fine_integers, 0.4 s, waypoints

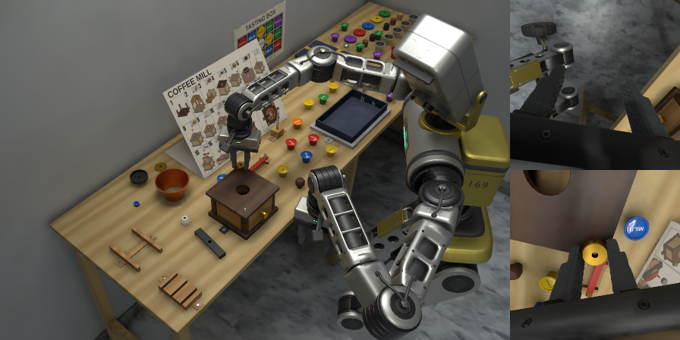R 542 -40 121, 0 0 -100, 100 -3 0, 26. L 301 260 183, 0 0 -100, 97 -26 0, 63. Base. Camera 325 1005 1140, 12 -70 -70, -99 -16 0
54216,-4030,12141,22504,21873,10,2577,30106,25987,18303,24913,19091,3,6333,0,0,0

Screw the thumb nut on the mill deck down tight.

54220,-4033,12141,29514,10800,11,0,30103,25997,18300,24909,19094,5,6333,4,2,1
